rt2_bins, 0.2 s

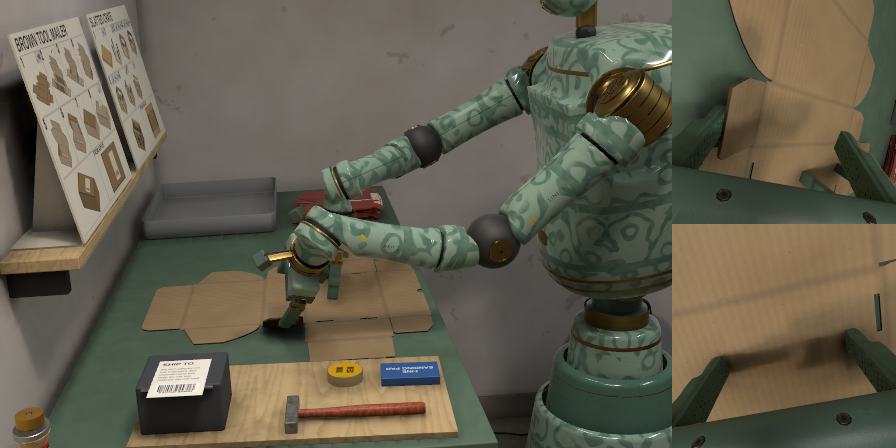R 568 -51 16, 15 0 -99, -1 -100 0, 109. L 659 141 68, 34 -61 -72, -2 -77 64, 100. Base. Camera 630 1681 641, -4 -96 -28, -100 6 -5

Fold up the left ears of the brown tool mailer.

0 128 128 128 128 128 128 0 127 113 141 128 128 128 23 128 128 128
